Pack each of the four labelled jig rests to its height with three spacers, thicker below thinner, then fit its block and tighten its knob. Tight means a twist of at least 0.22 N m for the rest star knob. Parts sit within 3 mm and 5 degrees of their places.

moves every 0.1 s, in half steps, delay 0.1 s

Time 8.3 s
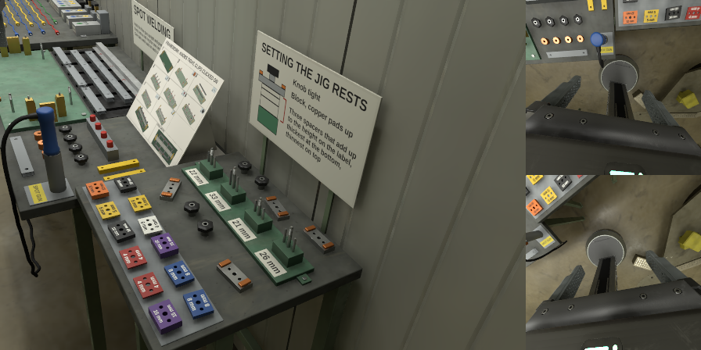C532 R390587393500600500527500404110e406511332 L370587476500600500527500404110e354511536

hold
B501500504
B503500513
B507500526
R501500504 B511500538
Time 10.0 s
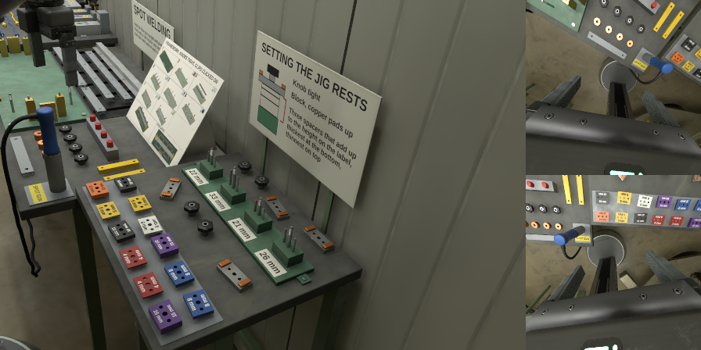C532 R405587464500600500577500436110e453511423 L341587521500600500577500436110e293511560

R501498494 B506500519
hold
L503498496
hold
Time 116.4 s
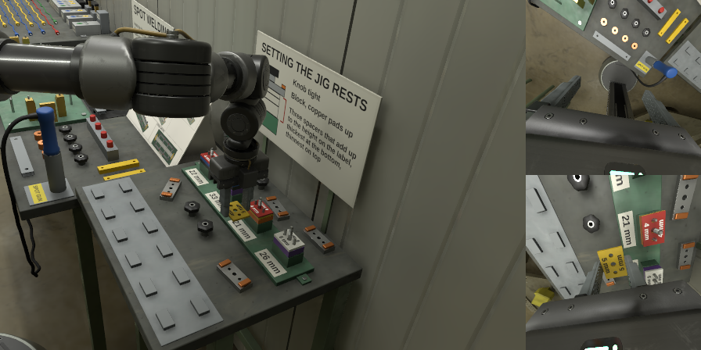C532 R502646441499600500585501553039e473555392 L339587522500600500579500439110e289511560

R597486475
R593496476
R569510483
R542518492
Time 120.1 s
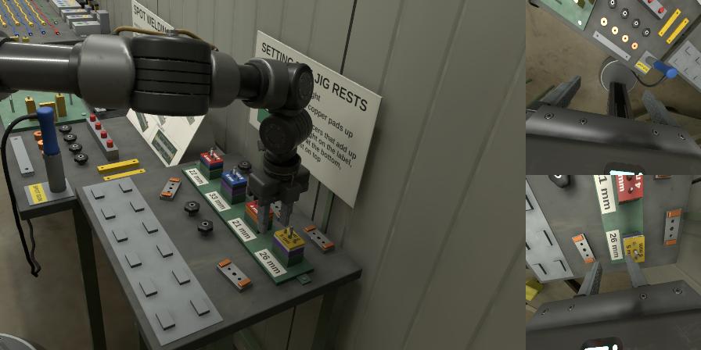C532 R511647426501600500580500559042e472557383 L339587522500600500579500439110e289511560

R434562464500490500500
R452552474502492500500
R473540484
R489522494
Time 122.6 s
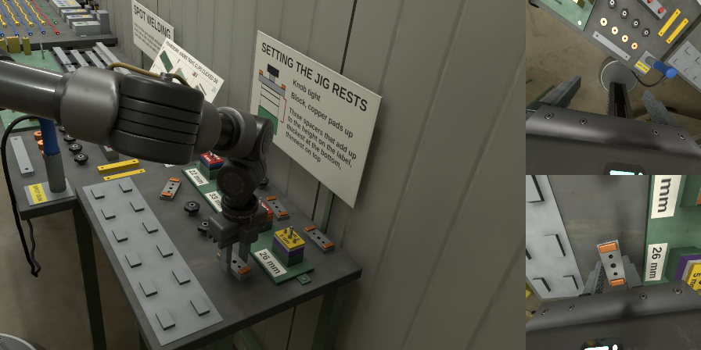C532 R497662426500600500577500563032e471563381 L339587522500600500579500439110e289511560

R476460605500504500500e512476580
R476466607500504502500
R476466605500504500500
R475468603500504500500
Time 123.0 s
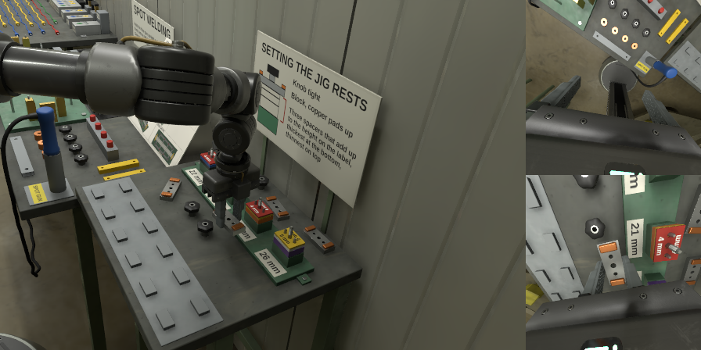C532 R491653452500600499580500561032e473559400 L339587522500600500579500439110e290510560

R475466603502504500500
R475466603502504500500
R476466605500504500500e484480597
R474468605500504500500e474466607
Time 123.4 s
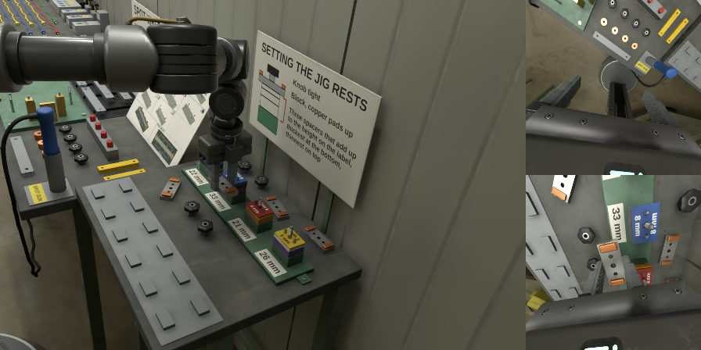C532 R486646475499600500581501558032e472555420 L339587522500600500579500439110e289511560

R477466603500506498500e469468604
R477466603
R474472605500504500500
R476494597500504500500
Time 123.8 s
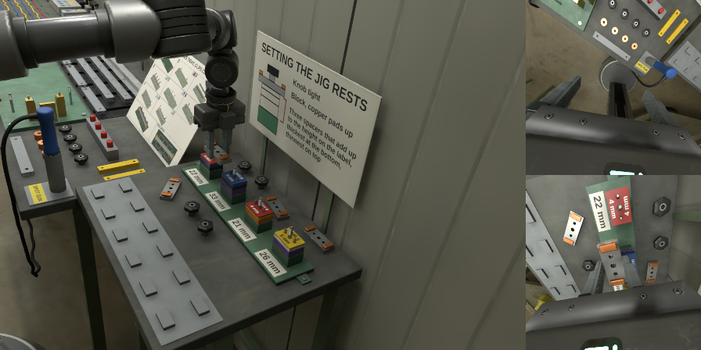C532 R481640495500600500583500555032e463551443 L339587522500600500579500439110e289511560

R480512586
R488532551500502498500
R496538520
R502526500502500500500
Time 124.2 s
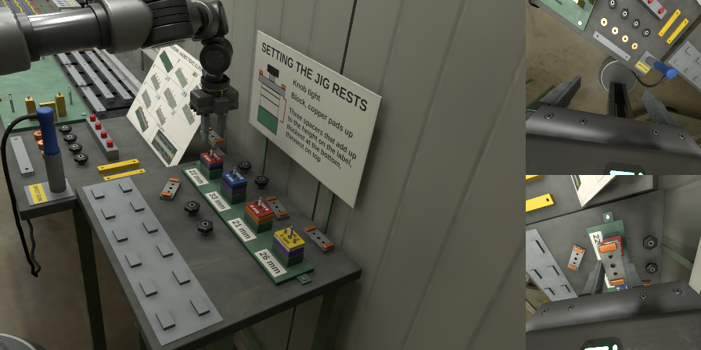C532 R477644511500600499584500554032e456557457 L338587523500600500579500439110e289511560

hold
hold
hold
hold
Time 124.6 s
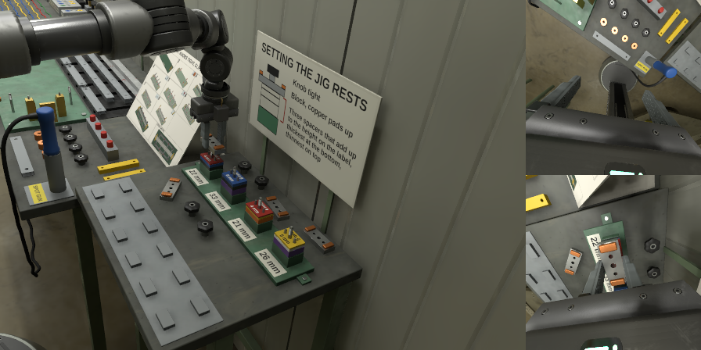C532 R478646510500600500584500554032e456557456 L339587522500600500579500439110e289511560

hold
R498502500
R498506500
R498510500
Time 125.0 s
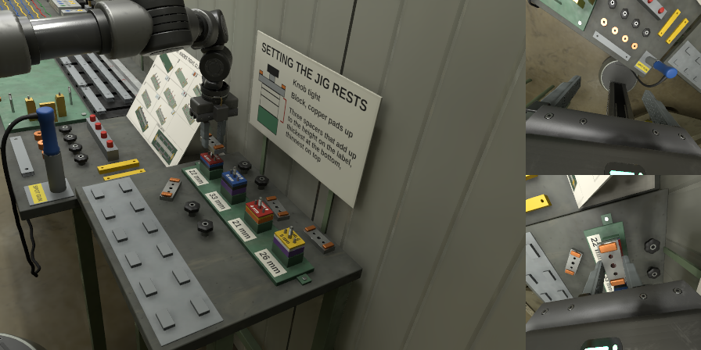C532 R478647511500600500584500554032e456558457 L339587522500600500579500439110e289511560

R500512500
R500516502
R500518500
R498520500
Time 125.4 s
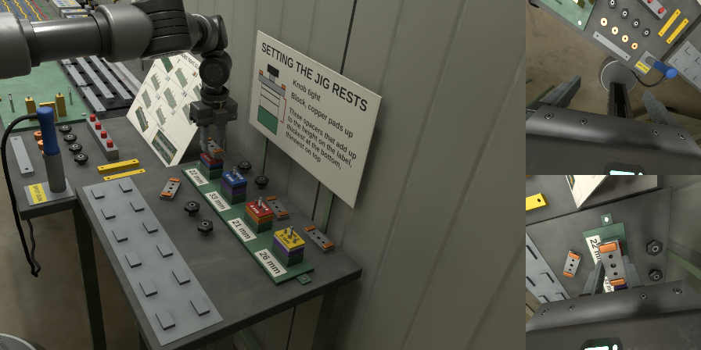C532 R478651511500600500584500554032e456561457 L339587522500600500579500439110e289511560

R498518500
R500514500
R500508500
hold
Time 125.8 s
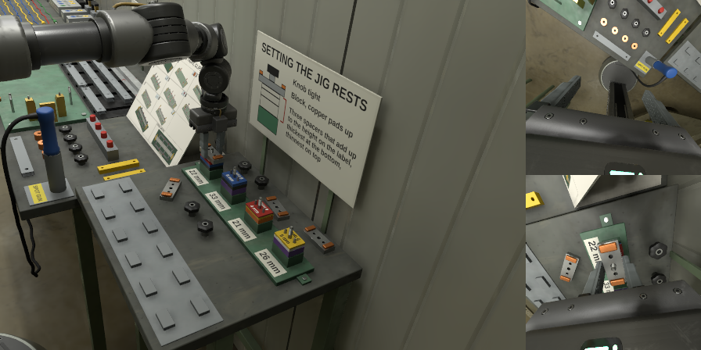C532 R478655511500600500584500554032e456563458 L339587522500600500579500439110e289511560

hold
R498500500500500500514
R498500500500500500510
hold
